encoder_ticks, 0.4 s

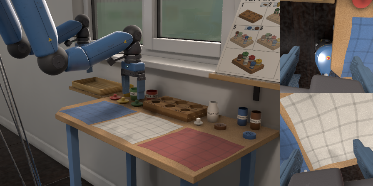R joints -2 10 98 0 -108 2, 493 -199 125, 0 0 -100, 0 -100 0, 94. L joints 3 12 102 0 -114 -3, 494 235 161, 0 0 -100, 0 -100 0, 94. Torso joints 734. Base. Camera -185 -1246 447, 54 80 -25, 83 -56 -1
2021,2162,3160,2048,821,2075,94,2079,2179,3212,2048,753,2017,94,734,0,0,2048

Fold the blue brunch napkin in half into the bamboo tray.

2023,2162,3160,2049,823,2073,94,2077,2179,3212,2047,752,2019,94,734,0,-1,2146
